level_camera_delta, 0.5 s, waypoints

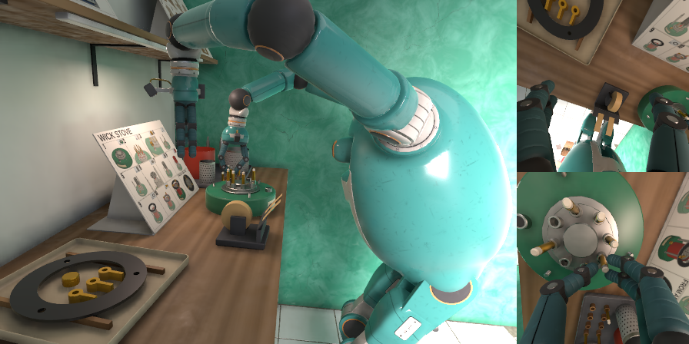R -82 265 1096, -9 99 -6, -98 -10 -18, 10, tips 0 -15 146, 12 14 147, -12 10 146. L -158 124 729, -1 100 1, -24 -1 97, 126, tips 0 75 145, 12 -74 147, -12 -74 147. Base. Camera 386, 1 24 97, 100 -4 0

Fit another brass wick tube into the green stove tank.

R500493500500500500506t500498500i500502499m500505501 L500500500
